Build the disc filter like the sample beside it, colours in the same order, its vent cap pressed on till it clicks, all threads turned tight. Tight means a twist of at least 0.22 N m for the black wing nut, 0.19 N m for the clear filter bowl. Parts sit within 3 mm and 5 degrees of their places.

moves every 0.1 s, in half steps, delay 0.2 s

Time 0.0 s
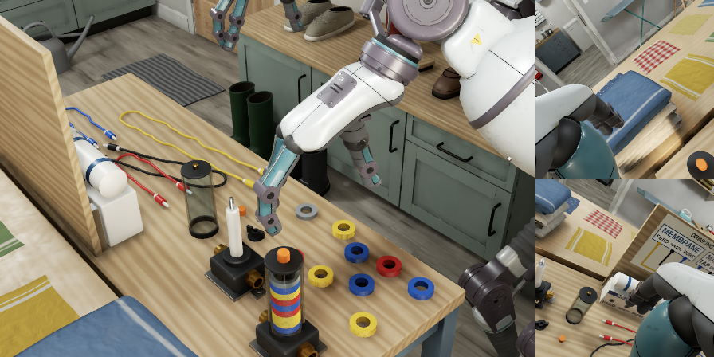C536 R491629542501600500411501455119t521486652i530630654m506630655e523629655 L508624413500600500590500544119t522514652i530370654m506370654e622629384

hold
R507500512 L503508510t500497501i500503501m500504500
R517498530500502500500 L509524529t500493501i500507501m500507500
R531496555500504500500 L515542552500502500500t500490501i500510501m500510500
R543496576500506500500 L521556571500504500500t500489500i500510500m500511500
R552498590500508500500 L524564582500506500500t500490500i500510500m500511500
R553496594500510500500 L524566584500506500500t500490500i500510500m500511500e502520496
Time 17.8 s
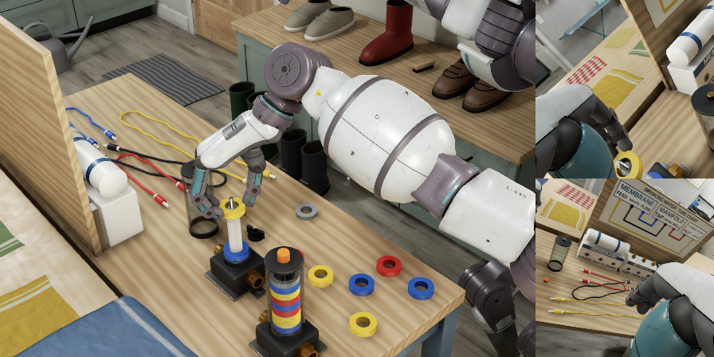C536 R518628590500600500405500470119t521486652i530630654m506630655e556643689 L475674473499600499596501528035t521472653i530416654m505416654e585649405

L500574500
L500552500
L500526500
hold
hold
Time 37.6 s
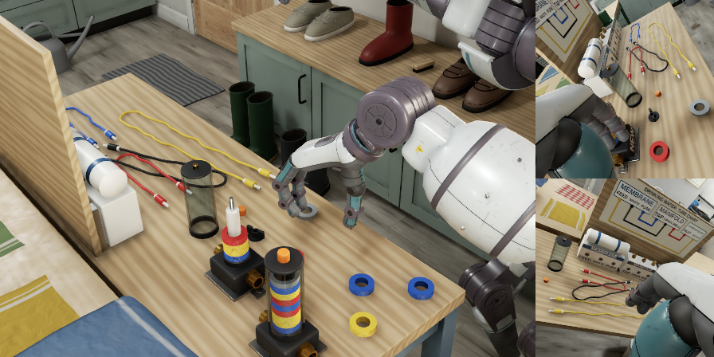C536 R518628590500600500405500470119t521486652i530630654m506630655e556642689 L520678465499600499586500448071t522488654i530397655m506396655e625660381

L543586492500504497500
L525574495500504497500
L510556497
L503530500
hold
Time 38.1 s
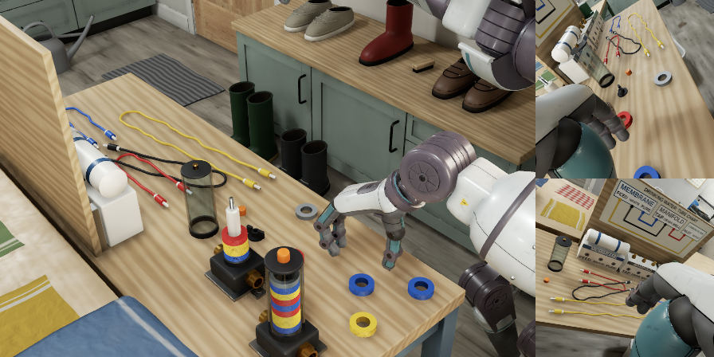C536 R518628590500600500405500470119t521486652i530630654m506630655e556642689 L530696463500600500583500445071t522488654i530397655m506396655e638668378

hold
hold
L497520500t500498500i500501500m500502500
L497538500t500494500i500504500m500505500
L497548500t500491500i500507500m500509500
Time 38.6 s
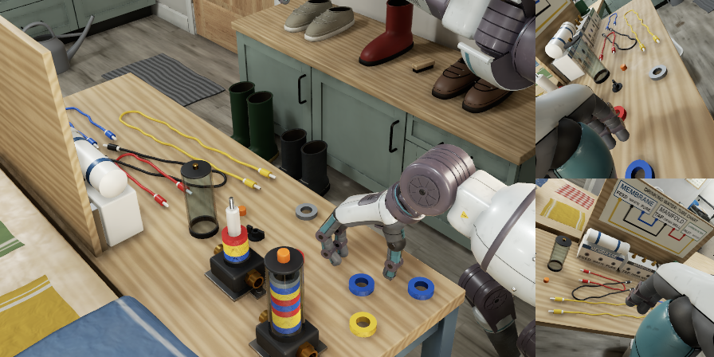C536 R518628590500600500405500470119t521486652i530630654m506630655e556642689 L530700463500600500583500445070t522487654i530397655m506397655e638670378

L500542500t500489500i500510500m500511500e510514499
L500530500t500490500i500511500m500511500e507508499
L500514500t500490500i500511500m500511500e503502500
L500506500t500491500i500511500m500511500
L500504500t500491500m500506500
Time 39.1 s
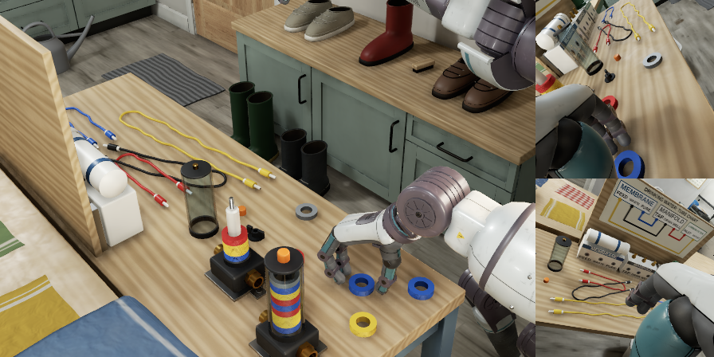C536 R518628590500600500405500470119t521486652i530630654m506630655e556642689 L530709463500600500583500445045t522475654i530409655m506410655e639673378

Lt500500499i500503499m500501499
Lt500496499i500504499m500501499
Lt500493498i499506498m500503499
Lt500490498i499507498
L502500499m501503499
L500480500t501490498i500507499m501504499
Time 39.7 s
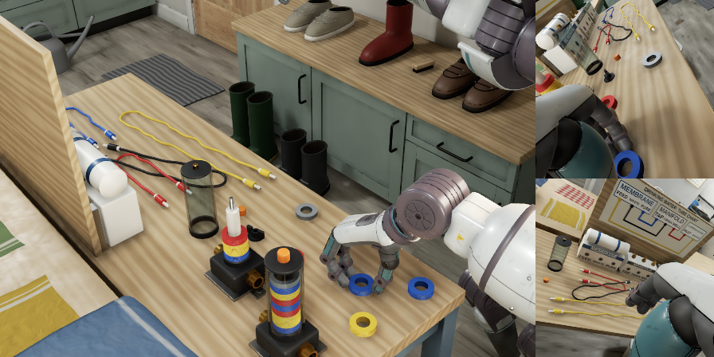C536 R518628590500600500405500470119t521486652i530630654m506630655e556642689 L530709463500600500583500445036t521471653i530415655m505416655e639673378

L496454501t501490498
L480428504
L464412507
L447410511e433458514
L435414513e427456519
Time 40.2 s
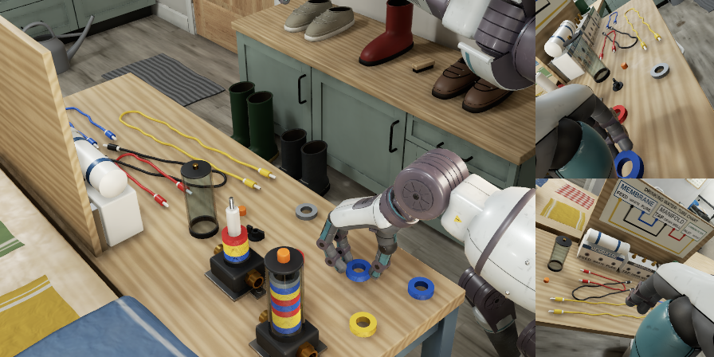C536 R519628590500600500405500470119t521486652i530630654m506630655e556642689 L526695464500600500583500445035t521471653i530415655m506416655e633668379

L425422513
L419426516
L416434515
L414434515
L412436517e425460542
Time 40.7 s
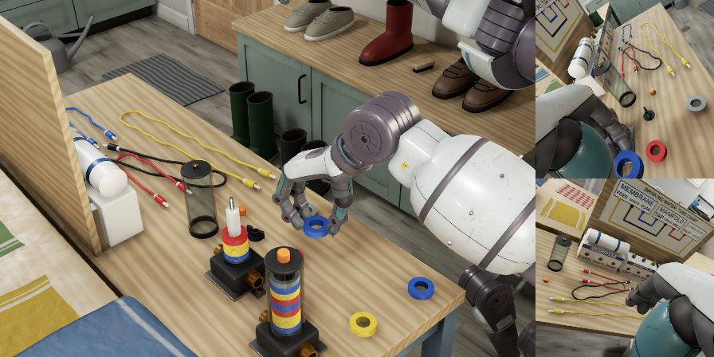C536 R518628590500600501405500470119t521486652i530630654m506630655e556642689 L506674468501600500583499445035t521471653i530415655m506416655e611658387

L412438517e426456546
L413440518e428458551
L416444515e432462552
L431456511e448470544
L450470508e465478532
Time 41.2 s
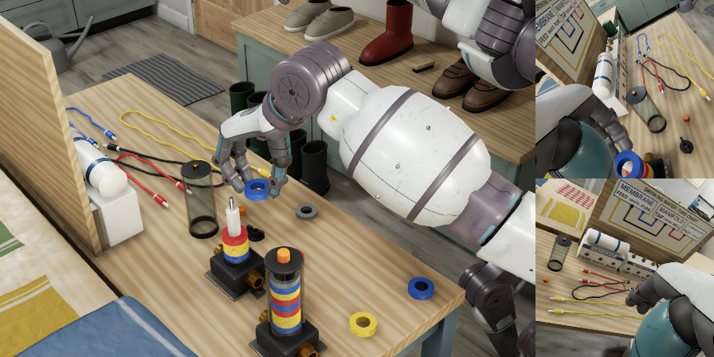C536 R518628590500600500405500470119t521486652i530630654m506630655e556642689 L483658472501600500583499445035t521471653i530415655m506416655e591647400

L474484503
hold
hold
hold
L500520500
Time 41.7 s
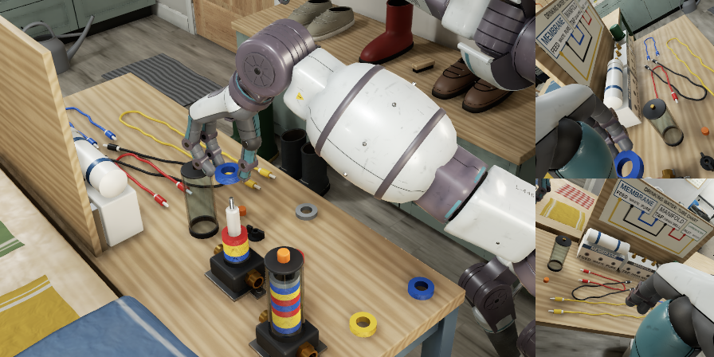C536 R518628590500600500405500470119t521486652i530630654m506630655e556642689 L476654473500600500583500445035t521471653i530415655m506416655e586644405

L499538498
L497558497
L500562497
L502556499
L499538498e508518494
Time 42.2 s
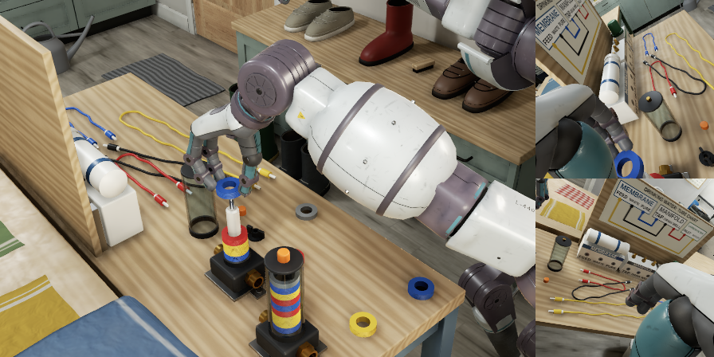C536 R518628590500600500405500470119t521486652i530630654m506630655e556642689 L476665473500600500583500445035t521471653i530415655m506416655e587651403

L500530500e506510495
L500530500
L500544500
L500554500
L500552500
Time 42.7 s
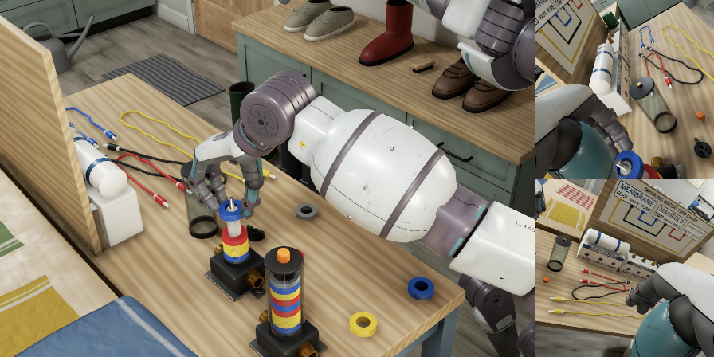C536 R518628590500600500405500470119t521486652i530630654m506630655e556642689 L476675473500600500583500445035t522471653i530415655m506416655e589656402

L500538500
L500522500
hold
hold
Lt502490498
